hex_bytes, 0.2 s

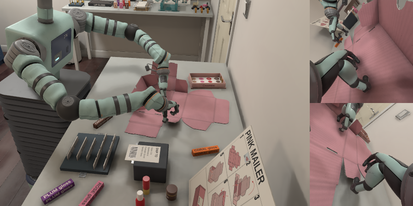R 83 690 896, 22 98 3, 67 -17 73, 27, tips 16 12 90, 13 67 91, 5 37 62. L 45 725 1109, 1 100 -1, -14 1 99, 28, tips 12 -12 91, 13 -68 91, 5 -37 62. Base. Camera 726, 1 56 83, 100 -1 0

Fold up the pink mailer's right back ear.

8297E18EE800800800A747F3803801800800800800800800800800800800800800991800800800800800800800800800800800800
